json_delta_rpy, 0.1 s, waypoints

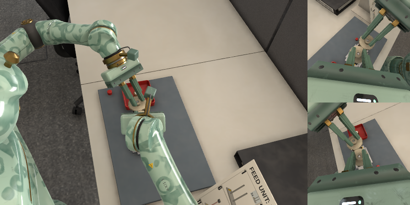R 511 5 177, 36 61 -70, 86 -51 0, 20. L 530 57 177, 8 -71 -70, -99 -11 -1, 19. Camera 264 -371 866, 35 46 -81, 82 -57 3

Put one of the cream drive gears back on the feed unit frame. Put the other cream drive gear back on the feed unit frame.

{"right": {"position": {"x": 0.2, "y": 0.0, "z": -4.8}, "rotation": {"roll": 0.0, "pitch": -0.1, "yaw": 0.0}, "grip": 0.00}, "left": {"position": {"x": 0.2, "y": 0.1, "z": -4.2}, "rotation": {"roll": 0.0, "pitch": -0.3, "yaw": 0.4}, "grip": 0.00}}
